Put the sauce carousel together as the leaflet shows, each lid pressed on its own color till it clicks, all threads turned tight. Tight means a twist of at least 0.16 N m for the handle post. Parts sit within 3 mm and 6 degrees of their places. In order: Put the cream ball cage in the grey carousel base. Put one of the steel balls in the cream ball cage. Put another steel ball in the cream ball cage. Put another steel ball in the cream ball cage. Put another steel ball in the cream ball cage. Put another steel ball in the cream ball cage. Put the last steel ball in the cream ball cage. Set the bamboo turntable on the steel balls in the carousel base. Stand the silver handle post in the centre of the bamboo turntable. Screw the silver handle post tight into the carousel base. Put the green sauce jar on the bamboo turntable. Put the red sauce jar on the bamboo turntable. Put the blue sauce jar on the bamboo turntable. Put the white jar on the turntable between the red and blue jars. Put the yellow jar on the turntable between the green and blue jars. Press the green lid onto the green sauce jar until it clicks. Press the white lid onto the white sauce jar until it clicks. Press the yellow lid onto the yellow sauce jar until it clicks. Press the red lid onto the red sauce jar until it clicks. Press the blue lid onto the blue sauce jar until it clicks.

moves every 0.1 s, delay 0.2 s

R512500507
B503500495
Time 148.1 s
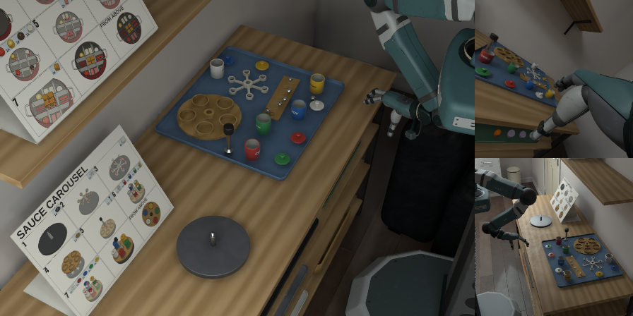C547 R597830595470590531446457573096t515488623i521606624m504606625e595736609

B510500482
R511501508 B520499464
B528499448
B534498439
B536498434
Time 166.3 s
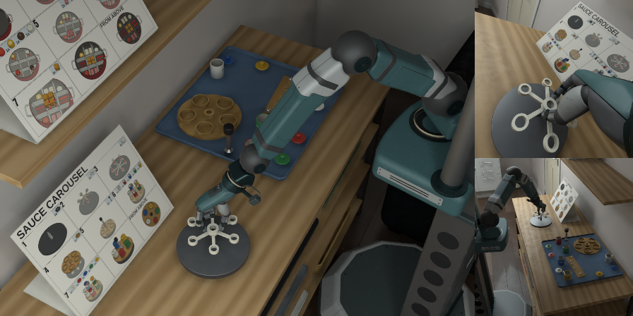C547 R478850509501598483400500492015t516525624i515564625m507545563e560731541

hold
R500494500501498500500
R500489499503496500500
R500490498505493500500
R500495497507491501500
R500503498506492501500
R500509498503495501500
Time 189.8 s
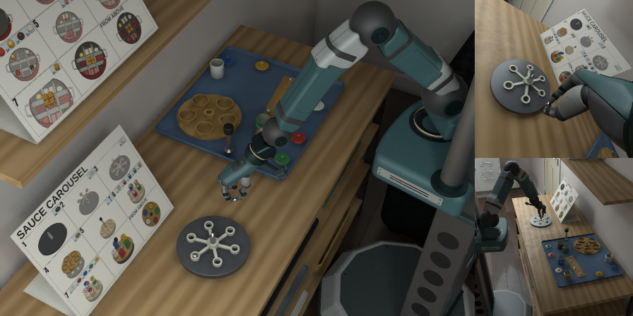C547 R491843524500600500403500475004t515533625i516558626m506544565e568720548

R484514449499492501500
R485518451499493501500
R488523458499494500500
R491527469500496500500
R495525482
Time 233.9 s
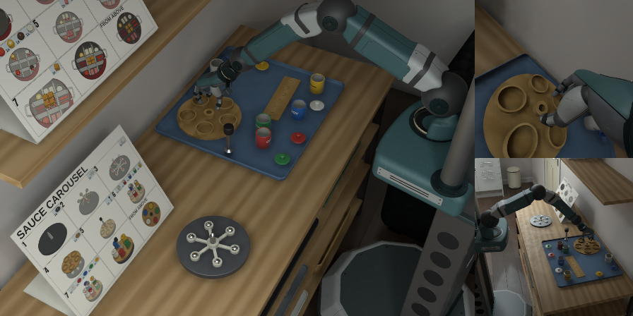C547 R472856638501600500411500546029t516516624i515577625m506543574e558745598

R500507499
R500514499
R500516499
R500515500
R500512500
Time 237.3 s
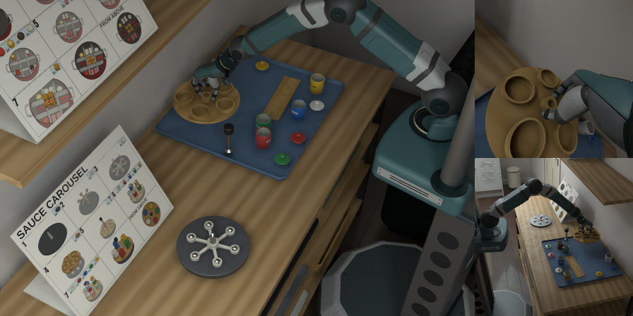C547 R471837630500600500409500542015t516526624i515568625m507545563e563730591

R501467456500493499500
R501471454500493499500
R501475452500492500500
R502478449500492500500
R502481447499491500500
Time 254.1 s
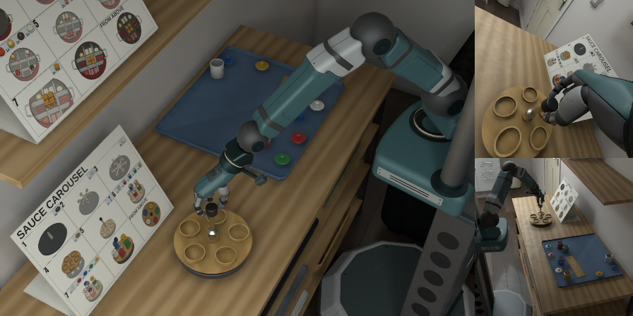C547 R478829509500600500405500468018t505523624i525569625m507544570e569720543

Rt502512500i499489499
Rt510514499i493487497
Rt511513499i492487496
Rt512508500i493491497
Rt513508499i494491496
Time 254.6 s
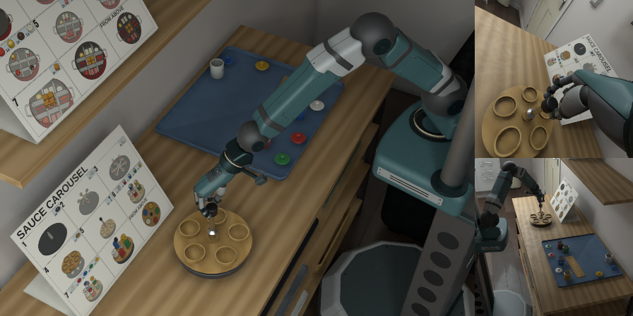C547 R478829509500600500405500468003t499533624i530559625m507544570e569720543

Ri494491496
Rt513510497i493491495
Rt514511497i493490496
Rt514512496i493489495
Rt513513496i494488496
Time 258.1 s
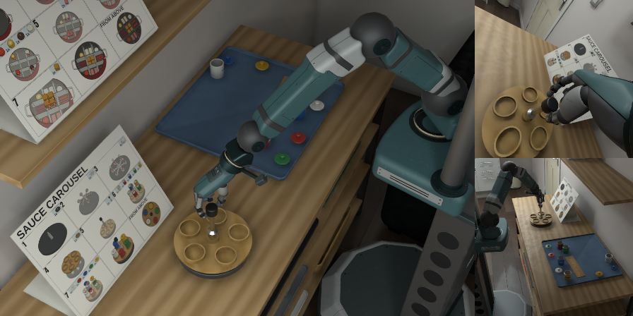C547 R478829508500600500405500468014t498526625i531566625m507544570e569720543

Rt510514498i492486496
Rt513509500
Ri494491497
Rt513508499i494491497
Rt513509498i493491496
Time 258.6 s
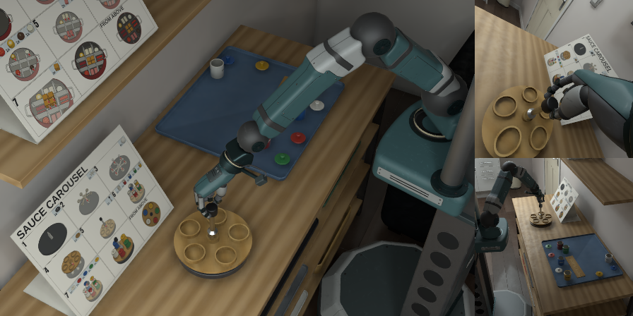C547 R478829509500600500405500468005t500532625i529560625m507544570e569720543

Rt513510497i493491496
Rt514511497i493490496
Rt513513496i493489495
Rt513514496i494488496
Rt512515496i496488496
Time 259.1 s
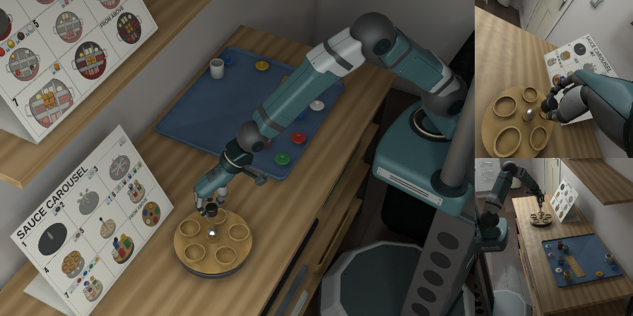C547 R478829508500600500405500468013t507526625i521564625m507544570e569720543

Rt505500500i496501500
Rt503498500i498504500
Rt501496500i499505500
Rt499497500i503503500
Rt491500500i509500500
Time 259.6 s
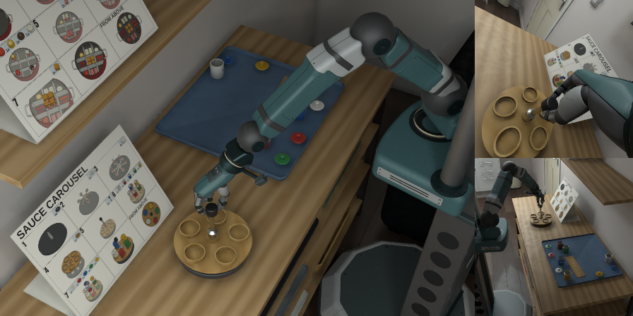C547 R478829508500600500405500468019t514523625i515569625m507544570e569720543

Rt485505500i514496500
Rt484508499i515492499
Rt491509499i509492499
Rt501511500i501490499
Rt509513499i494487497
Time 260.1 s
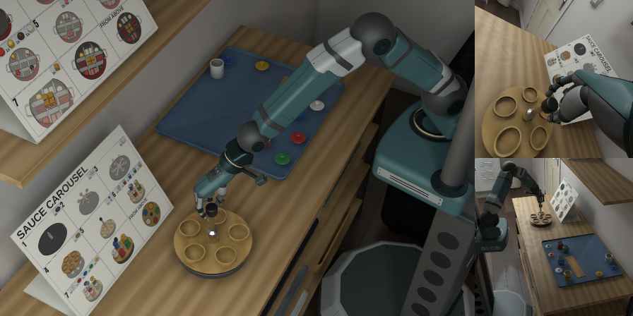C547 R478829508500600500405500468011t497528624i532564625m507544570e569720543

Rt511514498i492486496
Rt512509499i493491497
Rt512508499
Rt513508499i493491496
Rt513510498i493491496
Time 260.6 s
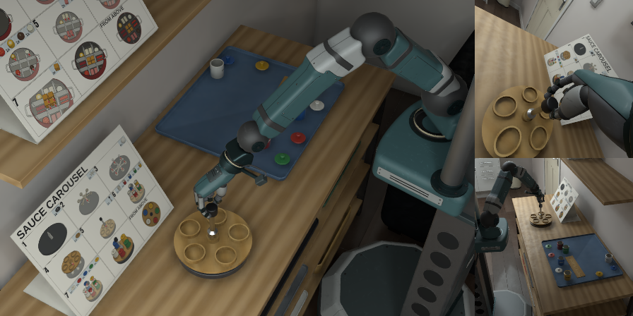C547 R478829508500600500405500468006t500531624i528560625m507544570e569720543

Rt514511497i493491496
Rt514512497i493490496
Rt514513496i494489496
Rt512515496i495488496
Rt510516496
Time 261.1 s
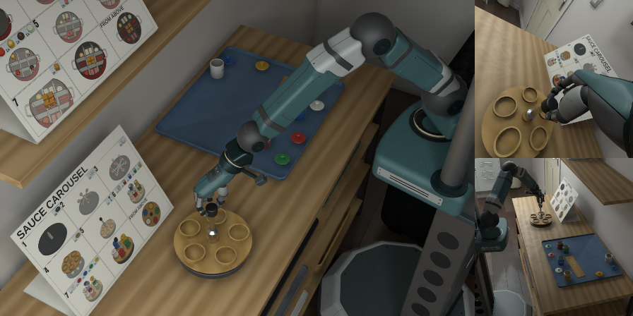C547 R478829508500600500405500468014t509526625i519565625m507544570e569720543

Rt503499499i498502500
Rt501496499i499505500
Rt499496499i501505500
Rt494498500i506502500
Rt488503500i513498500
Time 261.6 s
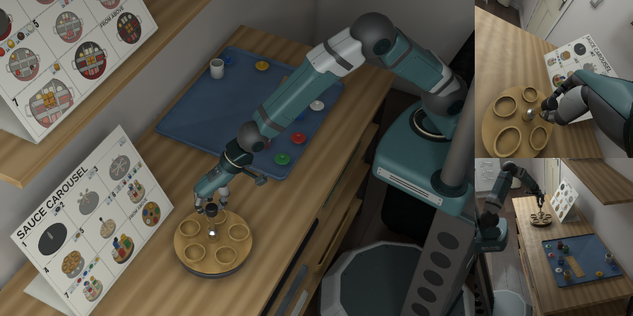C547 R478829508500600500405500468020t514522624i515570625m507544570e569720543

Rt484507500i515493500
Rt488509500i512492500
Rt496510500i504491499
Rt506513500i496488498
Rt511514499i492486496
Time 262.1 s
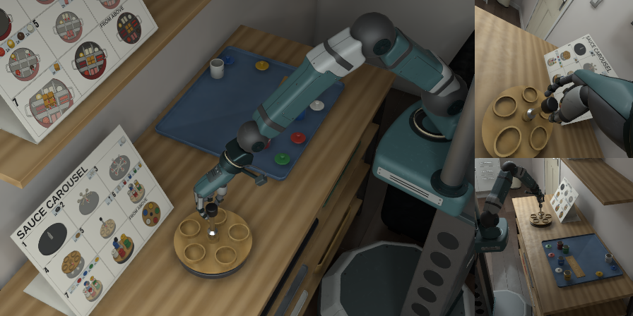C547 R478829508500600500405500468008t497530624i532562625m507544570e569720543

Rt512509500i493490497
Rt512508499
Rt513509499i494491496
Rt513510498i493491496
Rt514511497i493491495
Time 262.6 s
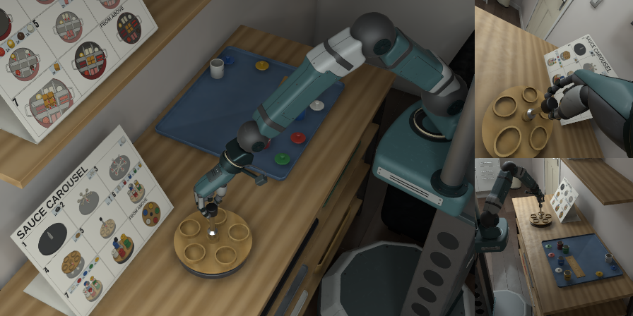C547 R478829509500600500405500468007t501530625i528560625m507544570e569720543

Rt513511496i493490495
Rt513513496i494489496
Rt512514496i494488496
hold
Rt504500500i497501500
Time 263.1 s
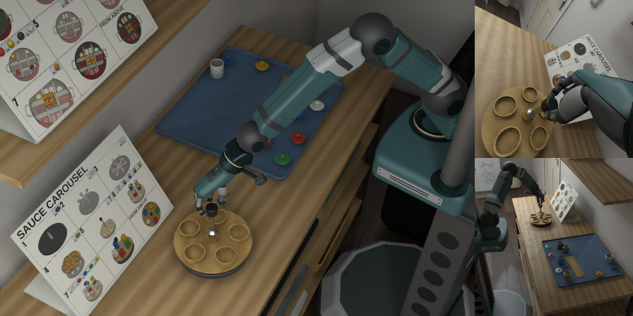C547 R478829509500600500405500468014t511526625i518565625m507544570e569721543

Rt502497499i499504500
Rt501496499i500505500
Rt497497500i503503500
Rt490500500i510500500
Rt485505500i515495500
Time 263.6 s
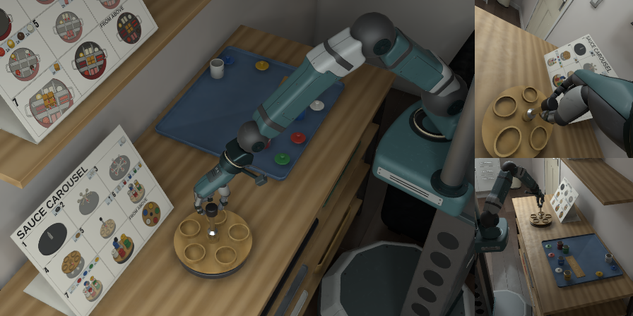C547 R478829508500600500405500468021t514522624i516571625m507544570e569720543

Rt485509500i515492500
Rt492510500i507491500
Rt502512499i498489498
Rt510514498i493487496
Rt511513498i492487496
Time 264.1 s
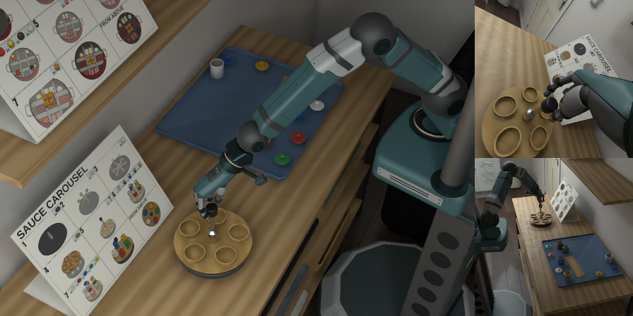C547 R478829509500600500405500468005t497532625i532560625m507544570e569720543

R500500500t512508500i494491497
Rt513508500i494491497
Rt514508499i494491496
Rt514509498i493491496
Rt514510497i492491496
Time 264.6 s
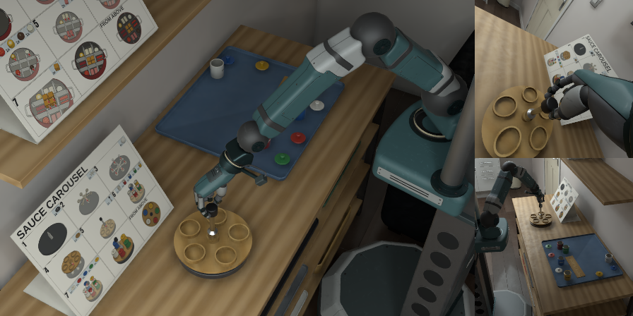C547 R478829509500600500405500468007t501531625i528561625m507544570e569720543

Rt514512496i492490495
Rt514513496
Ri496487496
Rt510515496
Rt503498500i497503500
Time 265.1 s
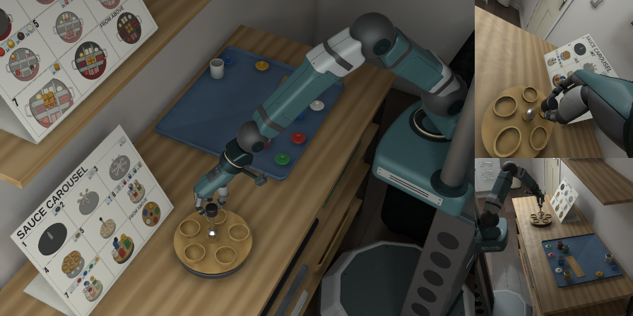C547 R478829509500600500405500468014t511526625i517566625m507544570e569721543

Rt501496500i499505500
Rt499496500i502505500
Rt493499500i508502500
Rt486503500i513497500
Rt484508500i515493500
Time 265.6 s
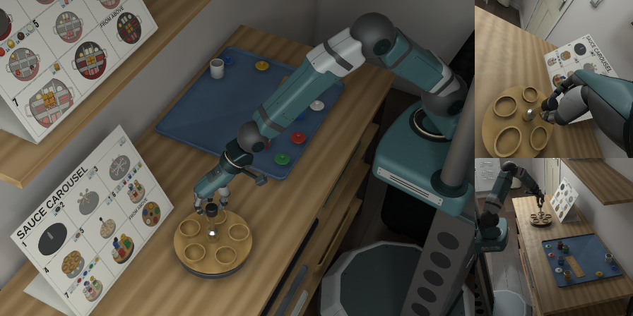C547 R478829508500600500405500468021t512522625i518571625m507544570e569721543

Rt489509500i510491500
Rt499511499i502490499
Rt508513499i495487497
Rt511514498i492486496
Rt513508500i494490497
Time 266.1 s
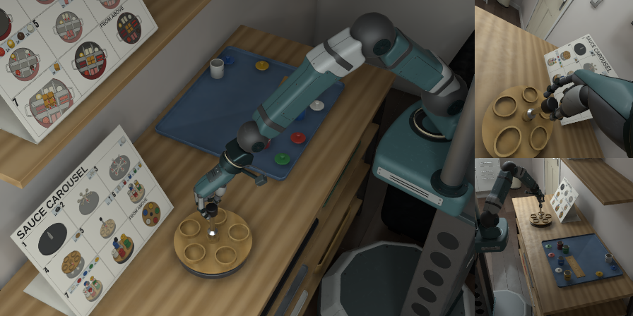C547 R478829509500600500405500468004t498533624i531559625m507544570e569721543

Rt512507499i494491496
Rt513508499i493491496
Rt513509498i492491496
Rt514510497i493491496
Rt514512496i493490495
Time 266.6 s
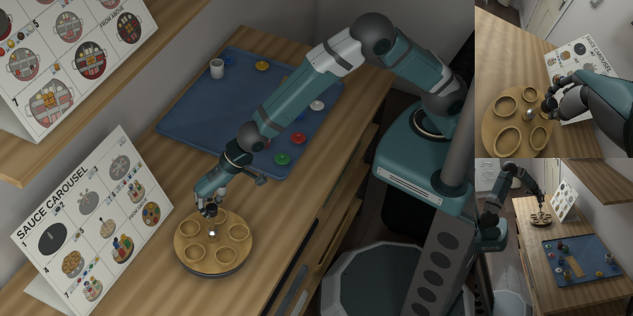C547 R478829508500600500405500468009t502529625i526562625m507544570e569721543

Rt514513496i494489495
Ri495488496
Rt510515496i497487496
Rt504500500i497502500
Rt503497500i499505500
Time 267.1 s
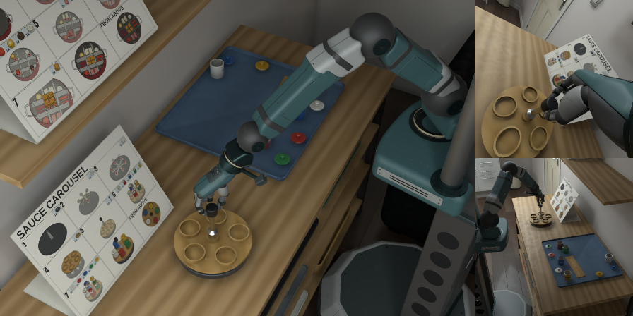C547 R478829509500600500405500468015t512525625i516566625m507544570e569721543

Rt501496499i500505500
Rt496498499i505503500
Rt488501500i511499500
Rt484506500i515494500
Rt486508500i514492500
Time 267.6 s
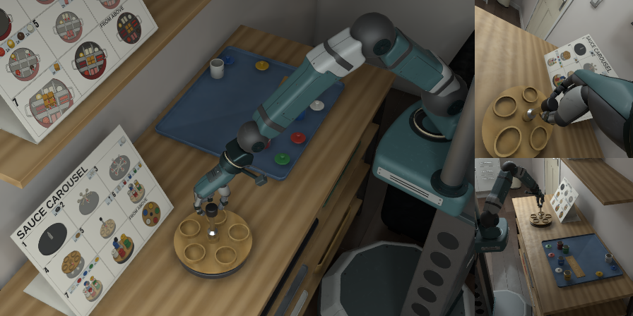C547 R478829508500600500405500468020t509522624i520571625m507544570e569721543

Rt495510500i506491500
Rt504512500i497489498
Rt511514499i492486496
Rt513509500
R500500500i494491497
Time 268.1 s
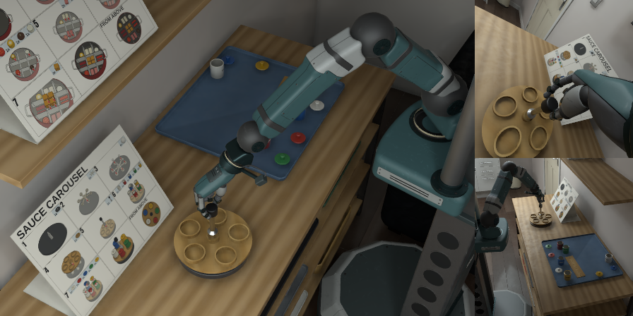C547 R478829509500600500405500468004t499533624i530559625m507544570e569721543

Rt512508499i493491497
Rt513509498i493491496
Rt513510497i493490496
Rt514511496i493490495
Rt513513496i493489495
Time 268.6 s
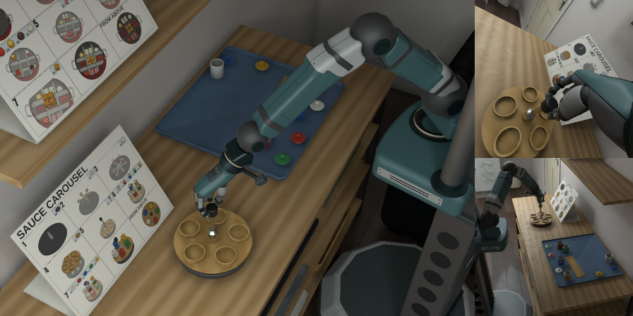C547 R478829509500600500405500468010t503529625i526562625m507544570e569721543

Rt512514496i494488496
Rt511515496
Rt505500500i497501500
Rt503498500i499503500
Rt502496500i499505500
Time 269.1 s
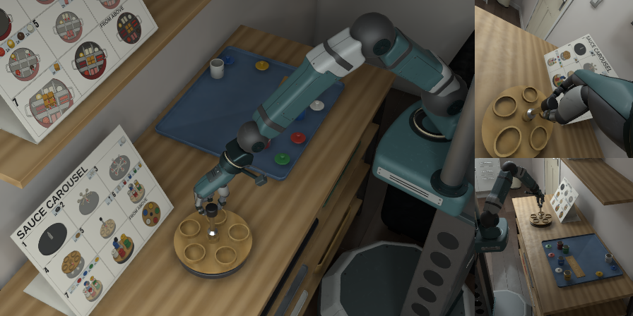C547 R478829509500600500405500468015t513525625i516566625m507544570e569721543

Rt498497500i502503500
Rt491500500i508501500
Rt485504500i514496500
Rt484508499i515492499
Rt491509499i509491499
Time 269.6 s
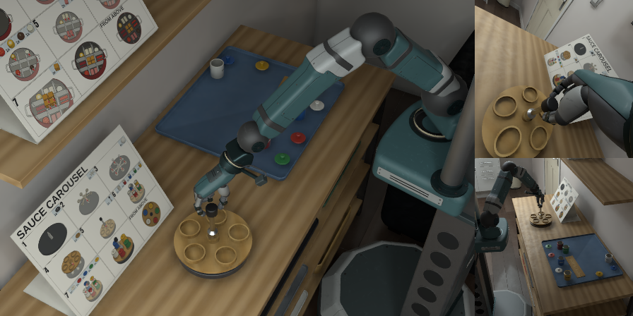C547 R478829509500600500405500468019t506523625i523570625m507544570e569721543

Rt501511500i501490499
Rt509513499i494488497
Rt511514498i492487496
Rt512508500i493491497
Rt513508500
